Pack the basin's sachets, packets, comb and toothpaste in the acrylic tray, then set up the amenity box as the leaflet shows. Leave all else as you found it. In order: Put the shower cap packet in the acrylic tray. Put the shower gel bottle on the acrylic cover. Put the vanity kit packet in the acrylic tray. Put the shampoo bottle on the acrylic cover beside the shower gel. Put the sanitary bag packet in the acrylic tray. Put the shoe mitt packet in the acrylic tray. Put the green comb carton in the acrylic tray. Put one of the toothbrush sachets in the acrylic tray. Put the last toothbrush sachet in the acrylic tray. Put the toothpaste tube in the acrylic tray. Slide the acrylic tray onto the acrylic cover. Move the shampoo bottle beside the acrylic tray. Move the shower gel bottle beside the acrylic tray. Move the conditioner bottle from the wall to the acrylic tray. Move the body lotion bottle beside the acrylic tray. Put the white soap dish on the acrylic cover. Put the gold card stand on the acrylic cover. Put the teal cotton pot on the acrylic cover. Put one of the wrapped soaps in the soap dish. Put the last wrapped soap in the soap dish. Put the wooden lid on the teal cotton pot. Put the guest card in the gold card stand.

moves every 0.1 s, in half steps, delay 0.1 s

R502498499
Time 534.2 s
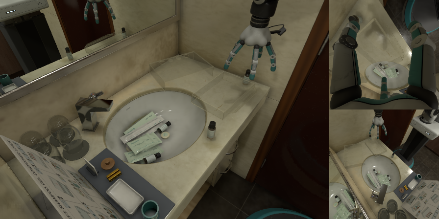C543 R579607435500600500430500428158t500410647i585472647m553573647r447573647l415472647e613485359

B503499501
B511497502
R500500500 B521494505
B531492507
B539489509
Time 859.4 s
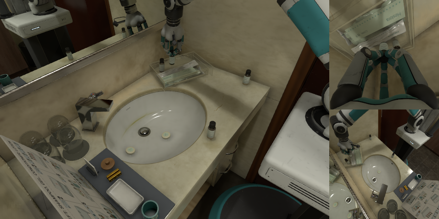C543 R505617490496598520439482577016t500483646i516495647m509513647r491513646l485495647e568520402

R497466545
R494490556
R494512550
R496524530
R501524510
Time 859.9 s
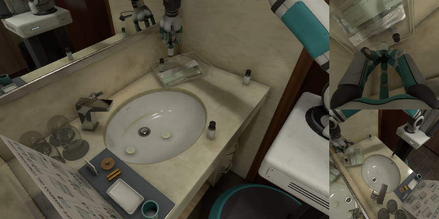C543 R504614501496598519439482577016t500483646i516495647m509513647r491513646l485495647e565530409

R502514499
Rm492487492r507488493
hold
hold
hold
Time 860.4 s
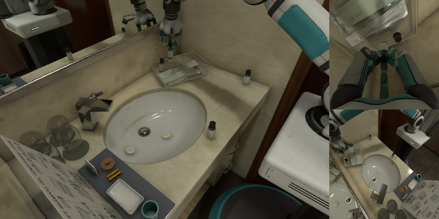C543 R504617502496598520439482577016t500483646i516495647m509513647r491513646l485495647e565531409

R502500499496500499500
R500504500491500497500
R499508502486500496500
R499510502489500497500
R502510499491500498500
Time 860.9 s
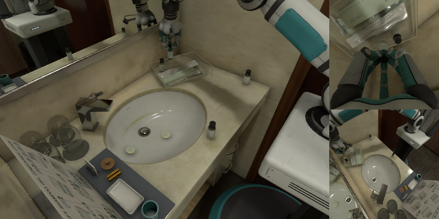C543 R503618502498599514438488578016t500483646i516495647m509513647r491512646l485495647e564536412

R503508497
R501508498i484504491l516504491
R501506498
hold
R502498499
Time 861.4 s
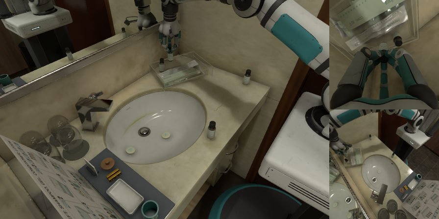C543 R503621502498600510438491578016t500483646i515495647m509512647r491512646l485495647e563541414

R502498499
hold
R502502499
R501514498
R501528498
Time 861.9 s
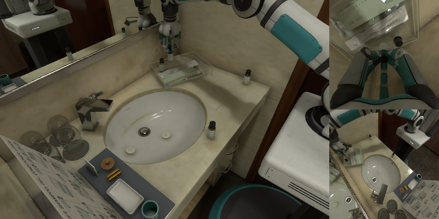C543 R503622502498599510438491578016t500483646i515495647m509512647r491512646l485495647e563541414

R501534498
R502534499
R502528499
R504522499
R503516497
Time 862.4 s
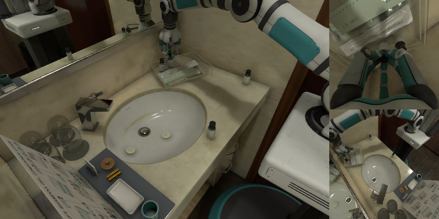C543 R503630502499600510438491578016t500483646i515495647m509512647r491512646l485495647e562544415

R501512498i484504490r506489493
R500506500
hold
hold
hold
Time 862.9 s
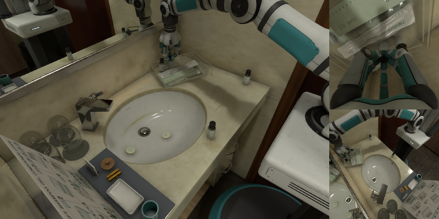C543 R503633502498599510438491578016t500483646i515495646m509512647r490512646l485495647e562545415

Rt500508496i488503493m494490494r505492495l512504493
Rt500503499i496501498m498497498r502497499l504501498
Rt500499500i501500500m500501500r500501500l499500500
hold
Rm500501500r499500500
Rt500499499i500500499m501500499r499500499l500500499
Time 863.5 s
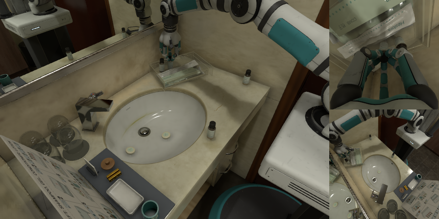C543 R503633502498599510438491578019t500481647i517494647m510514647r490514647l483494647e562545415

Rt500497499i502499499m502502499r498502499l497499499
Rt500495499i504498499m503503499r497504499l496498499
Rt500497500m502503500r498503500
Rt500499501m502503501r498503501l497499501
Ri502500501
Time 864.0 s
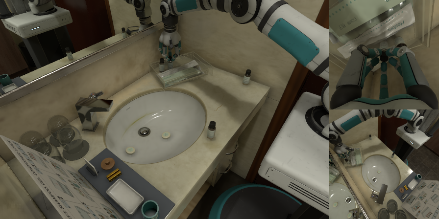C543 R503633502498599510438491578027t500477646i521493646m513517646r487517646l480493646e562545415

hold
Rr500501500
hold
Rt500499500
R501496498t500498500i501500500m501502500r499501500l499500499
R501476498t500496500i503499500m502503500r498503500l497500499
R503452497500502500500t500497500
R511426495502514499500r499502500
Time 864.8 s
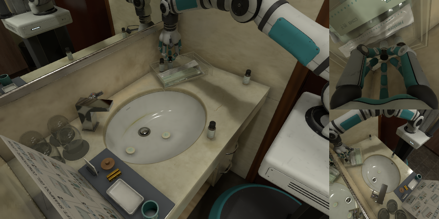C543 R503628502498599510439491579035t500474646i524492647m515520647r485520646l476492646e562543415

R526416490502528499500
R552436478504534499500
R578468467503534497500
R594488460503536497500
R608494456504540499500
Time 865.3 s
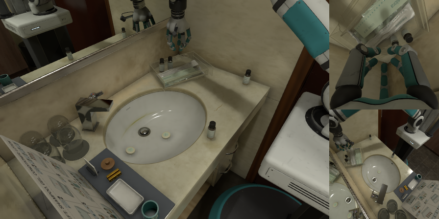C543 R518616496503599513464489593036t500474646i525492647m515521647r485521646l475492646e571523407

R617496453506544498500
R619496450506544498500
R619498450508544498500
R619500450508544500500
R618498448508544500500
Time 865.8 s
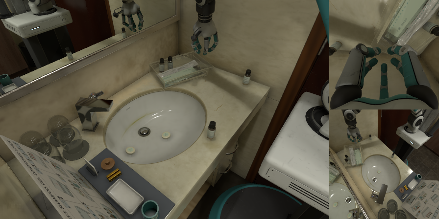C543 R550615483509598517503482598036t500474646i525492647m515521647r485521646l475492646e586504394

R619498450508544500500
R619498450508544500500
R619498450508544500500
R612498454510540499500
R600500458510536499500
